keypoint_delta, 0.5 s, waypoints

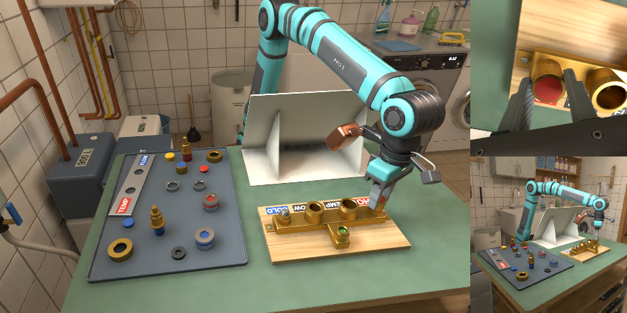R 336 483 502, 0 100 0, -83 0 -56, 33. Base. Camera 1392, 0 58 82, 100 0 0

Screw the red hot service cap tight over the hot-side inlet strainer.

R500500501512501508487501492 B500500500
